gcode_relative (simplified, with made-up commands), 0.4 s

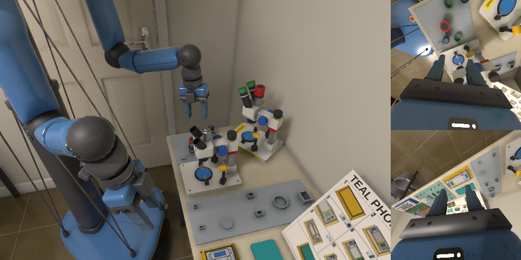R 396 -390 300, 32 0 -95, 0 100 0, 44. L 437 74 221, 10 -4 -99, 98 -16 11, 51. Base. Camera 543 -684 801, -11 75 -65, 99 14 -1

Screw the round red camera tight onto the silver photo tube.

T2 G91 G1 X-17.5 Y40.5 Z-70.2 A-0.6 B2.8 C29.2 S51.1
